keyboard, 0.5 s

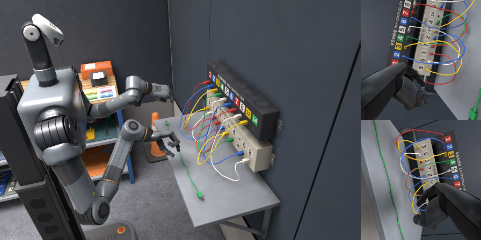R -52 761 906, 55 76 -34, 74 -25 63, 11, tips 17 28 124, 25 65 125, 6 44 75, -13 40 67. L -90 678 1226, 27 77 58, -96 22 15, 10, tips 17 -28 123, 25 -65 125, 6 -44 75, -13 -40 67. Base. Camera 870, -2 55 84, 100 4 0

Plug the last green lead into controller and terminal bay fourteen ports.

R> d38 f33 s115 e26 j3 L> a38 f74 w28 k1 q25 j1
